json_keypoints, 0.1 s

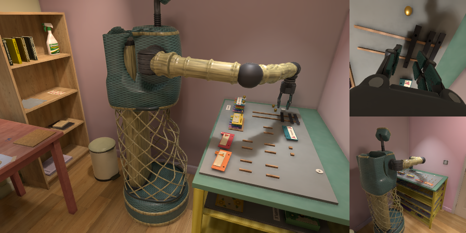R 858 65 105, -1 0 -100, 99 -16 -1, 40. Base. Camera 470 -1342 632, -20 88 -43, 97 23 0
{"arm": {"points": [859.8, 65.1, 224.9, 828.6, 70.2, 105.4, 887.4, 60.4, 104.5]}, "base": [0.0, 0.0, 0.000]}

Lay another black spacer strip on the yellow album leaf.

{"arm": {"points": [866.5, 68.8, 193.7, 836.9, 74.2, 73.7, 895.6, 64.4, 73.6]}}
